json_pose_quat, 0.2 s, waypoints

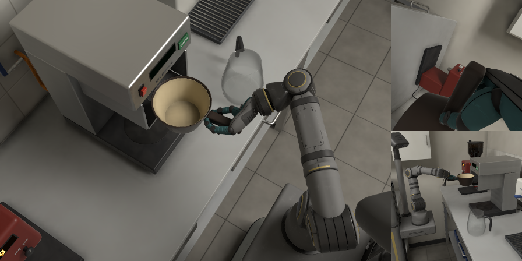R 386 1 327, 91 12 -40, -16 99 -6, 17, tips 15 23 104, 17 53 105, 4 53 106. Camera 125 445 1238, 27 -38 -88, -84 -54 -2
{"arm": {"position": [0.386, 0.001, 0.327], "rotation": [0.549, -0.082, 0.832, 0.017], "gripper": 0.017, "thumb": [0.015, 0.023, 0.104], "index": [0.017, 0.053, 0.105], "middle": [0.004, 0.053, 0.106]}}

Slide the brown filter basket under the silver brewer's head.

{"arm": {"position": [0.437, -0.016, 0.322], "rotation": [0.549, -0.070, 0.833, 0.004], "gripper": 0.002, "thumb": [0.017, 0.062, 0.083], "index": [0.016, 0.026, 0.092], "middle": [0.004, 0.037, 0.097]}}
